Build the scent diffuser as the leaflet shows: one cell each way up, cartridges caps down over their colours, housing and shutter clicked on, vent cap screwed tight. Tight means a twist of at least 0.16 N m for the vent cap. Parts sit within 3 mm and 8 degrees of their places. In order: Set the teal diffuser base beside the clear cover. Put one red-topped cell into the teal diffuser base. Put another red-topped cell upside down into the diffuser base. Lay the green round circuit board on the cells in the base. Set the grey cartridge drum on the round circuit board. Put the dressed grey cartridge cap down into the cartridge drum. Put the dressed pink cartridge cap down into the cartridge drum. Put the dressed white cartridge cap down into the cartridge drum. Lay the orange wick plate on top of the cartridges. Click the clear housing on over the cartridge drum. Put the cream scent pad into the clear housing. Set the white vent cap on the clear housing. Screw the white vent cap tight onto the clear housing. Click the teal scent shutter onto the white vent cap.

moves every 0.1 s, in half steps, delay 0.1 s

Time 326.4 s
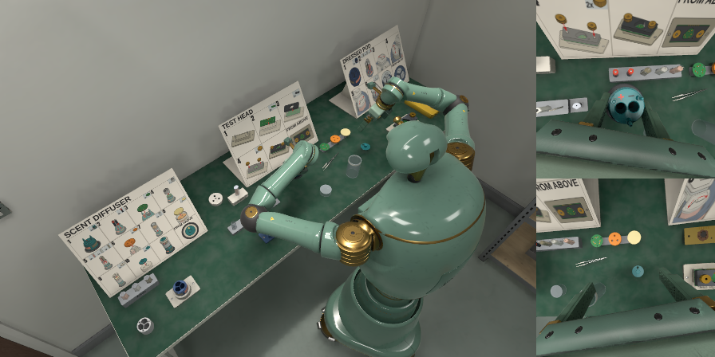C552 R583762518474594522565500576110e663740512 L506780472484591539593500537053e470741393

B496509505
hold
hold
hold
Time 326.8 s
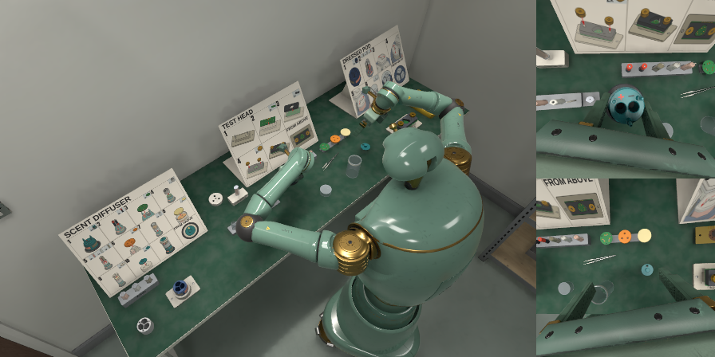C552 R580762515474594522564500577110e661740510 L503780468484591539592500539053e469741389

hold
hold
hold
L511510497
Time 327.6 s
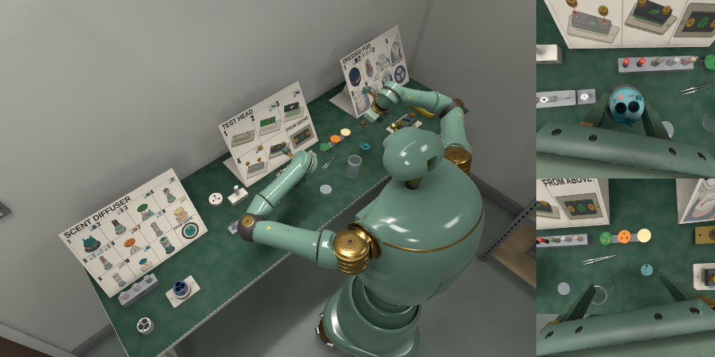C552 R580762515474594522564500577110e661740510 L508787466484591539593500537053e470744391

L548560486500504500500e509512517
L534550490e508508514
L521540492500502500500e506502510
L509526496e502502504
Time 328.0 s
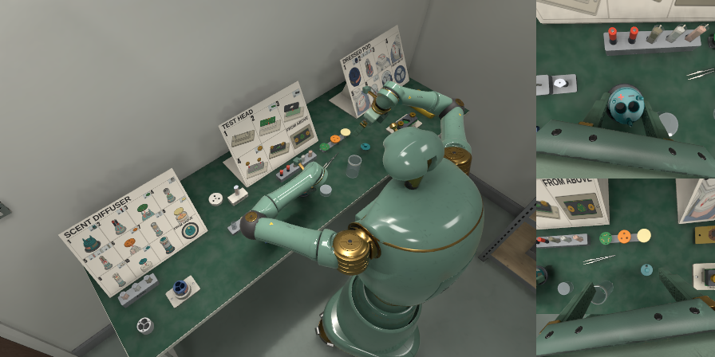C552 R580762515474594522564500577110e661740510 L517799464485591540594500535053e472746394

L504514498
L501506498
hold
hold
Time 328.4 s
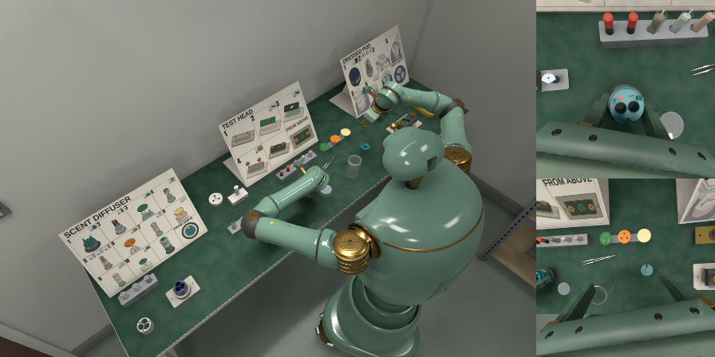C552 R580762515474594522564500577110e661740510 L517802464485591540594500535053e472746394

hold
hold
hold
L499498497
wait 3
L500500500
L500504500
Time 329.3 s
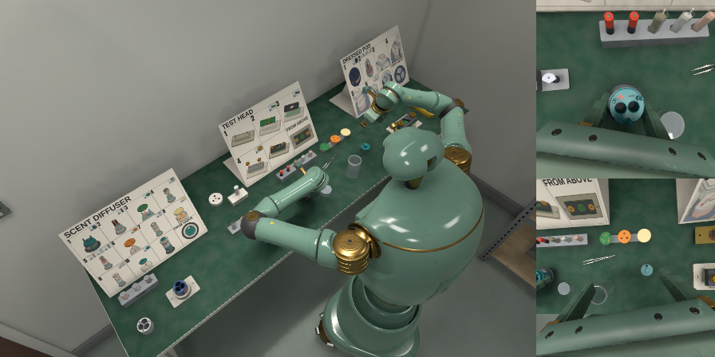C552 R580762515474594522564500577110e661740510 L517802464485591540594500535053e472747394

L501506498
L501508498
L501508498
L501508498
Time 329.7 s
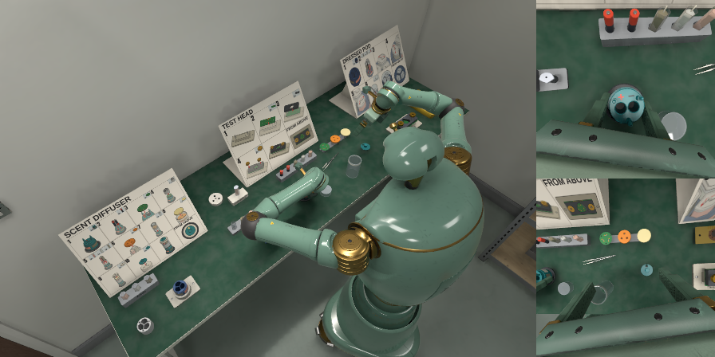C552 R580762515474594522564500577110e661740510 L517804464485591540594500535053e472748394

L501506498
L500506500
L500504500
L501498498
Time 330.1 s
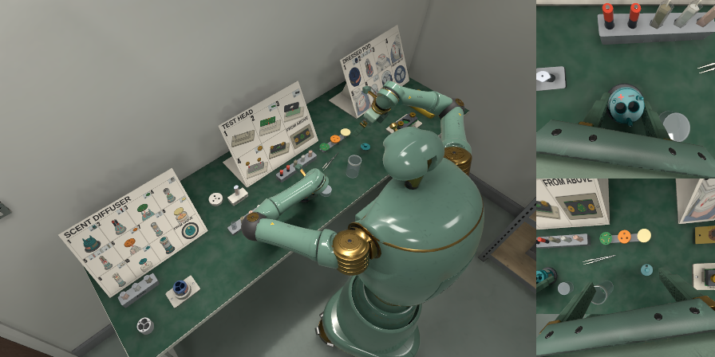C552 R580762515474594522564500577110e661740510 L517805464485591539594500535053e472748394

hold
L500498500
hold
hold
hold
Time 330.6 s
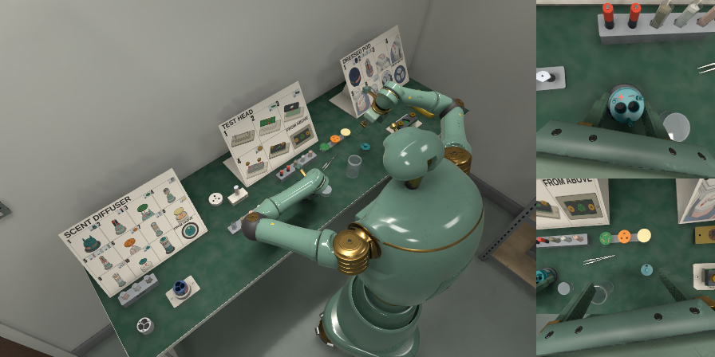C552 R580762515474594522564500577110e661740510 L517805464485591540594500535053e472748394

L500498500500500500527
hold
hold
L501500498
hold
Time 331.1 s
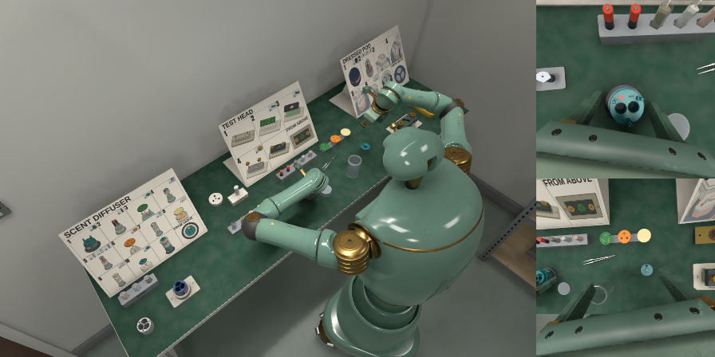C552 R580762515474594522564500577110e661740510 L517805464485591540594500535080e472748394

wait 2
R483504493500494500460 L500482500
R461510487500486500460 L500462500
R433516479502478501460 L499444497
R414522473501472503461 L499434497
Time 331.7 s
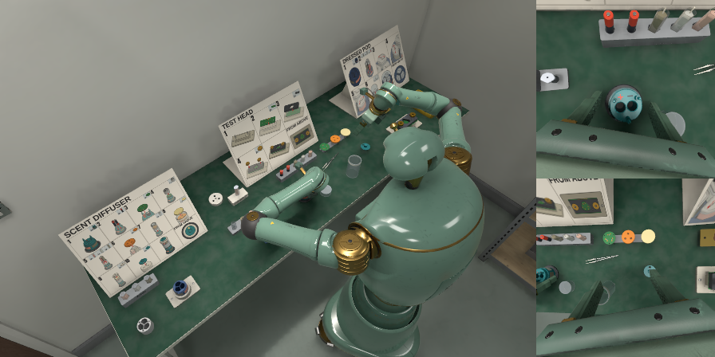C552 R575764513473594520559500581070e654741512 L517800464485591540594500535080e471744394

R404526467501468503500 L498428496
R400528465501466503500 L491428492
R397528465501466503500 L467440474498498499500
R397528465501466503500 L441458454497496498500
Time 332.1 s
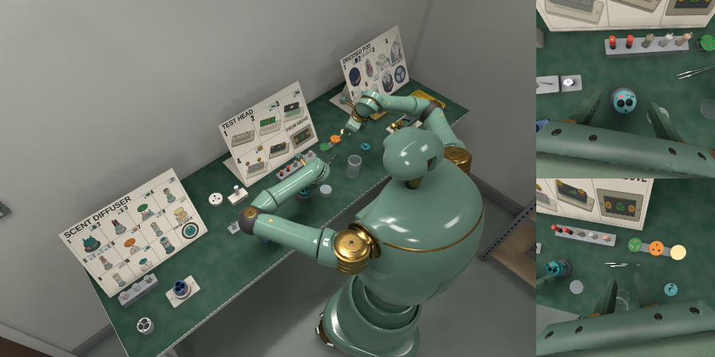C552 R554769506468594514539500592030e636745513 L515785462485591540594500535080e469736391

R396526464501466503500 L423470441495494497500
R397526463500466504500e412524483 L419474436495492497500
R398528464500464504500 L419478436494492499500
R398530464500464504500 L419478436496494500500
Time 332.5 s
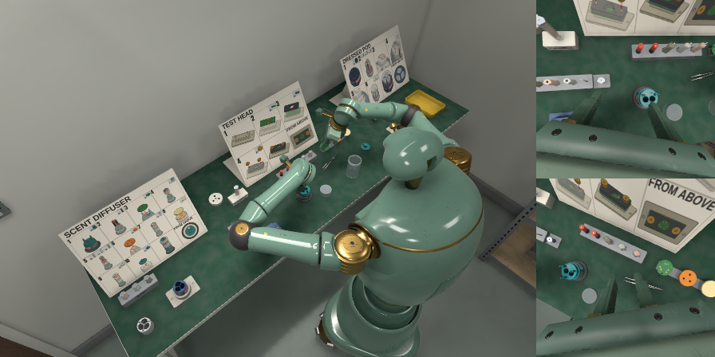C552 R533775499464593505515501599030e617749510 L500779450485592536592499539080e464733370

R397526465501466505500 L421478437496494500500
R400526465501466505500 L428480441494494499500
R404526467501466503500 L439482453
R410526468501470503500 L454486464497496498500
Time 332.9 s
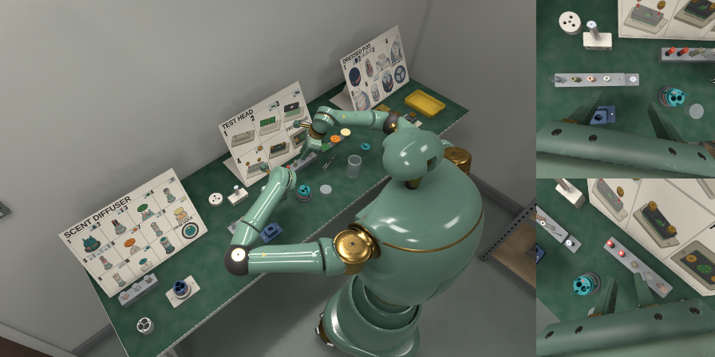C552 R511782492463593496489500599030e600750503 L484775438485593532590500543080e464731353

R427526474500476504500 L470490476
R450524482500484504500 L483494485
R475520492501492503500 L494496494499498502500
R489516498
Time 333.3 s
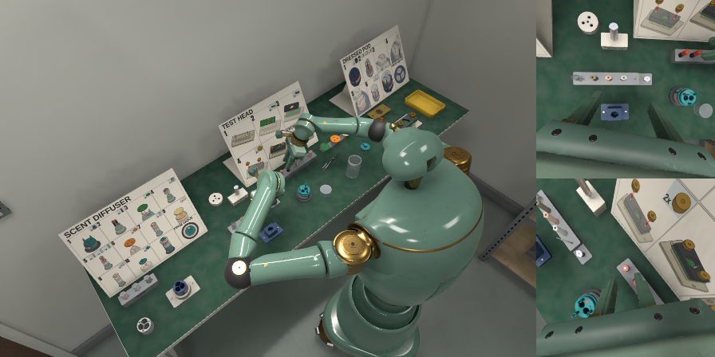C552 R498787487463592490474500596030e590750496 L478773433485594531590500544080e464731348

Re497512494 L502500501
R498502499
hold
R500500500500500500500
